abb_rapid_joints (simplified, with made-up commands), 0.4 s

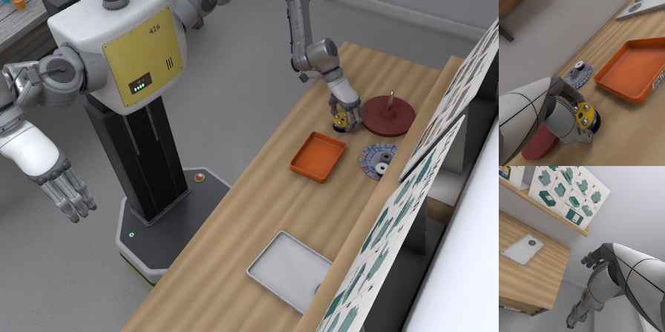R joints 59 116 -29 110 -71 77 -157, 444 -409 496, 0 0 -100, 100 0 0, 104, tips 9 -10 133, 25 112 135, 7 113 135, -11 113 131. L joints -2 79 -35 125 21 -40 59, 488 417 26, 6 -1 -100, -99 14 -6, 47, tips 13 -18 134, 26 -81 135, 7 -81 135, -11 -47 60. Torso joints 730. Base. Camera 1070 -522 1187, -46 41 -78, 73 68 -7
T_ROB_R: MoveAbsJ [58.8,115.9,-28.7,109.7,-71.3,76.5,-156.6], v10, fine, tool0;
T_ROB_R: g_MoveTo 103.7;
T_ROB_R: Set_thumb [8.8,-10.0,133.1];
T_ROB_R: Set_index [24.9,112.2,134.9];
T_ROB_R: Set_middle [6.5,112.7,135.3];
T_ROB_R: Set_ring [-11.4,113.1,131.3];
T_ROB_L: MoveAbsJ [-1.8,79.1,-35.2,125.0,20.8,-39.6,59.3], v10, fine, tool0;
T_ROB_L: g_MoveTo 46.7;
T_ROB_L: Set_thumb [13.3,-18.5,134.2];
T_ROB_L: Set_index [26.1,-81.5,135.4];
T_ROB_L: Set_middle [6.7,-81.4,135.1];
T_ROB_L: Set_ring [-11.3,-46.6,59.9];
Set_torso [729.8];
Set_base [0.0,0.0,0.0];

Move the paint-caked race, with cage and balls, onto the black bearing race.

T_ROB_R: MoveAbsJ [58.8,115.6,-28.5,109.6,-71.5,76.7,-156.5], v10, fine, tool0;
T_ROB_L: MoveAbsJ [-1.9,77.7,-35.7,123.8,19.9,-39.3,58.8], v30, fine, tool0;
T_ROB_L: g_MoveTo 32.2;
T_ROB_L: Set_thumb [13.4,-37.8,130.9];
T_ROB_L: Set_index [24.5,-73.2,133.9];
T_ROB_L: Set_middle [6.9,-71.9,132.9];
Set_base [0.1,0.0,0.0];
